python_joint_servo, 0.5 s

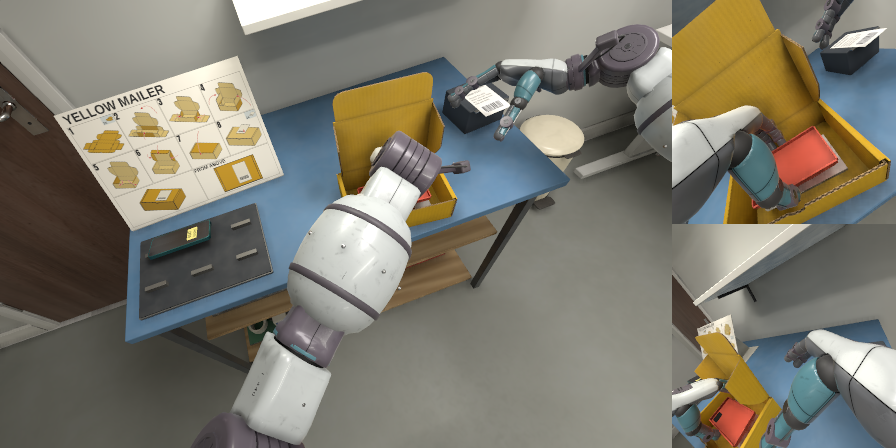R joints 56 34 -22 73 91 -59 9, 843 -221 935, -11 82 -56, 99 13 0, 119, tips 21 -14 152, 30 129 154, 5 130 154. L joints 65 23 -56 92 21 -73 46, 795 3 838, 3 -1 -100, -99 12 -3, 70, tips 22 -13 153, 30 -104 155, 6 -104 155. Torso joints 498. Base. Camera 377 206 1426, 55 -8 -83, -33 -94 -12
right.servo_j([0.980, 0.590, -0.375, 1.280, 1.588, -1.023, 0.160])
right.gripper.move(0.119)
right.move_thumb(0.021, -0.014, 0.152)
right.move_index(0.030, 0.129, 0.154)
right.move_middle(0.005, 0.130, 0.154)
left.servo_j([1.135, 0.394, -0.972, 1.600, 0.363, -1.274, 0.811])
left.gripper.move(0.070)
left.move_thumb(0.022, -0.013, 0.153)
left.move_index(0.030, -0.104, 0.155)
left.move_middle(0.006, -0.104, 0.155)
torso.move(0.498)
base.move(0.000, 0.000, 0.000)

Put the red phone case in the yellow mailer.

right.move_thumb(0.021, -0.014, 0.151)
right.move_index(0.030, 0.129, 0.153)
left.servo_j([1.114, 0.391, -0.995, 1.561, 0.335, -1.216, 0.825])
left.gripper.move(0.055)
left.move_thumb(0.023, -0.032, 0.152)
left.move_index(0.029, -0.092, 0.154)
left.move_middle(0.006, -0.098, 0.154)
